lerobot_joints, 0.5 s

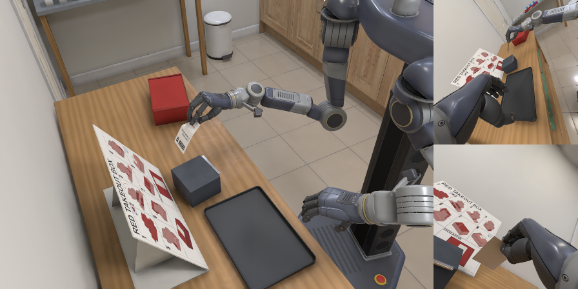R joints -61 12 68 104 60 -28 -65, 588 -128 166, 83 25 -50, 48 14 87, 0, tips 15 42 122, 21 51 126, 2 51 125, -11 45 119, -27 49 109. L joints 100 59 -60 108 105 -93 -45, 352 347 192, 14 -16 -98, -62 75 -21, 50, tips 15 -15 125, 21 -79 125, 4 -79 125, -12 -80 122, -27 -82 109. Torso joints 585. Base. Camera 664 813 916, -11 -73 -67, -98 21 -6
{"right_j1.pos": -60.5, "right_j2.pos": 11.8, "right_j3.pos": 68.0, "right_j4.pos": 103.8, "right_j5.pos": 59.6, "right_j6.pos": -28.3, "right_j7.pos": -64.9, "right_grip.pos": 0, "right_thumb_x.pos": 15.2, "right_thumb_y.pos": 42.1, "right_thumb_z.pos": 122.1, "right_index_x.pos": 21.4, "right_index_y.pos": 50.5, "right_index_z.pos": 125.5, "right_middle_x.pos": 1.5, "right_middle_y.pos": 50.9, "right_middle_z.pos": 124.7, "right_ring_x.pos": -11.3, "right_ring_y.pos": 45.1, "right_ring_z.pos": 118.9, "right_little_x.pos": -27.3, "right_little_y.pos": 49.3, "right_little_z.pos": 109.4, "left_j1.pos": 99.6, "left_j2.pos": 59.3, "left_j3.pos": -59.9, "left_j4.pos": 107.5, "left_j5.pos": 104.9, "left_j6.pos": -92.6, "left_j7.pos": -45.1, "left_grip.pos": 52, "left_thumb_x.pos": 14.8, "left_thumb_y.pos": -14.7, "left_thumb_z.pos": 124.7, "left_index_x.pos": 21.2, "left_index_y.pos": -79.1, "left_index_z.pos": 125.4, "left_middle_x.pos": 4.0, "left_middle_y.pos": -79.4, "left_middle_z.pos": 125.3, "left_ring_x.pos": -12.4, "left_ring_y.pos": -80.3, "left_ring_z.pos": 121.8, "left_little_x.pos": -27.3, "left_little_y.pos": -82.1, "left_little_z.pos": 109.5, "t1.pos": 585.4, "forward.pos": 0.0, "left.pos": 0.0, "turn_left.pos": 0.0}

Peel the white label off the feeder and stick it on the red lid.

{"right_j1.pos": -35.8, "right_j2.pos": 24.2, "right_j3.pos": 66.4, "right_j4.pos": 98.8, "right_j5.pos": 59.9, "right_j6.pos": -46.7, "right_j7.pos": -72.3, "right_grip.pos": 0, "right_thumb_x.pos": 19.2, "right_thumb_y.pos": 73.1, "right_thumb_z.pos": 105.1, "right_index_x.pos": 18.0, "right_index_y.pos": 25.7, "right_index_z.pos": 111.6, "right_middle_x.pos": 5.5, "right_middle_y.pos": 37.9, "right_middle_z.pos": 117.7, "right_ring_x.pos": -11.3, "right_ring_y.pos": 45.2, "right_ring_z.pos": 119.0, "right_little_x.pos": -27.3, "right_little_y.pos": 49.2, "right_little_z.pos": 109.4, "left_j1.pos": 99.7, "left_j2.pos": 59.2, "left_j3.pos": -59.8, "left_j4.pos": 107.6, "left_j5.pos": 104.9, "left_j6.pos": -92.7, "left_j7.pos": -45.1, "left_grip.pos": 51, "left_thumb_x.pos": 14.9, "left_thumb_y.pos": -14.6, "left_thumb_z.pos": 124.7, "left_index_x.pos": 21.2, "left_index_y.pos": -78.9, "left_index_z.pos": 125.4, "left_middle_x.pos": 4.1, "left_middle_y.pos": -79.1, "left_middle_z.pos": 125.4, "left_ring_x.pos": -12.4, "left_ring_y.pos": -80.6, "left_ring_z.pos": 121.7, "left_little_x.pos": -27.4, "left_little_y.pos": -82.6, "left_little_z.pos": 109.4, "t1.pos": 585.4, "forward.pos": 0.0, "left.pos": -0.2, "turn_left.pos": 0.0}
